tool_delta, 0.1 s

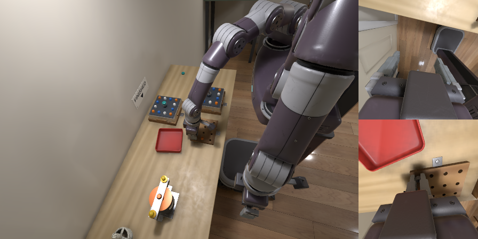R -17 774 459, 0 100 0, 28 0 96, 14. L 128 556 122, -1 100 -1, 28 1 96, 94. Base. Camera 800, -10 80 59, 99 12 0

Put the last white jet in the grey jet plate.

R501505485500500500486 L500500500 B500500500
